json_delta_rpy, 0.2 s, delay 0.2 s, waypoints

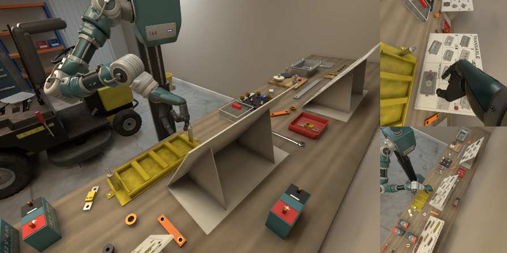R 499 -104 166, 42 -8 -91, 19 98 0, 18, tips 15 24 125, 15 70 125, 6 43 75, -10 40 66, -22 39 60. Base. Camera 923 -244 488, -75 32 -58, 44 89 -8

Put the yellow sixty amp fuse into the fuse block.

{"arm": {"position": {"x": 0.2, "y": 1.2, "z": 0.0}, "rotation": {"roll": -0.1, "pitch": 0.0, "yaw": -0.6}, "thumb": {"thumb_x": 0.1, "thumb_y": 0.0, "thumb_z": 0.0}, "index": {"index_x": -0.3, "index_y": 0.1, "index_z": 0.7}, "middle": {"middle_x": -0.1, "middle_y": 0.0, "middle_z": 0.1}, "ring": {"ring_x": 0.0, "ring_y": 0.0, "ring_z": 0.6}, "little": {"little_x": 0.4, "little_y": -0.2, "little_z": -0.5}}, "base": {"forward": 5.8, "left": -88.9, "turn_left": -3.9}}
